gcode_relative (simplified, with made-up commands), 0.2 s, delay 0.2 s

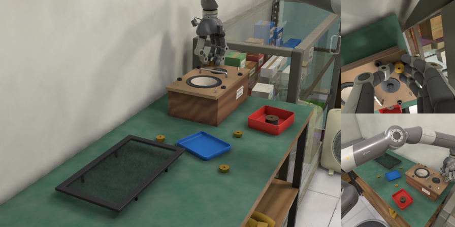R 642 -487 148, -2 -3 -100, -63 -78 4, 23, tips 0 -21 175, 30 17 176, 0 25 179, -30 14 177. Base. Camera 379 1218 683, 22 -88 -41, -97 -24 -1

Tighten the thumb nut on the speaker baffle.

G91 G1 X0.0 Y0.0 Z0.0 A0.0 B0.1 C-22.5 S8.5
M100 (index) 0.0 -1.0 -0.1
